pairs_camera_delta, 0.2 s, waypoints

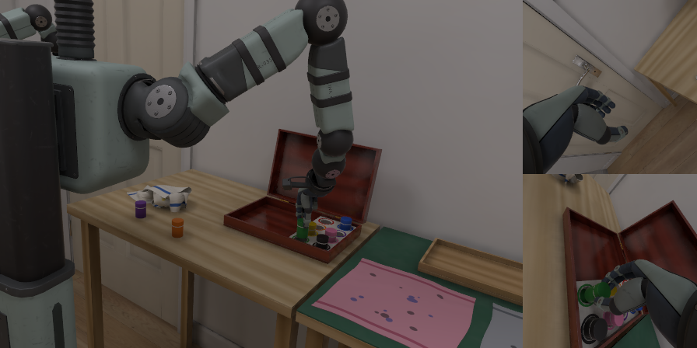R 103 112 1000, -7 95 30, -12 -30 95, 22, tips 13 21 104, 20 56 105, 5 55 105, -8 36 47. L -534 -232 1305, -8 95 30, -60 20 -78, 36, tips 13 -15 104, 18 -64 105, 4 -64 105, -10 -64 102. Base. Camera 470, 8 -95 -30

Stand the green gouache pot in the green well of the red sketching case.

R: position x=-1 y=+1 z=+0 rotation rx=+0.0 ry=-0.1 rz=+0.0 grip=-15 thumb thumb_x=+1 thumb_y=+13 thumb_z=-4 index index_x=-1 index_y=-8 index_z=-2 middle middle_x=+1 middle_y=-6 middle_z=-2 ring ring_x=+0 ring_y=-1 ring_z=+1 | L: position x=+0 y=+0 z=+0 rotation rx=+0.0 ry=+0.0 rz=-0.1 grip=+1 thumb thumb_x=+0 thumb_y=+1 thumb_z=+0 index index_x=+0 index_y=-1 index_z=+0 middle middle_x=+0 middle_y=+0 middle_z=+0 ring ring_x=+0 ring_y=+0 ring_z=+0 | base forward=+0 left=+0 turn_left=+0.0
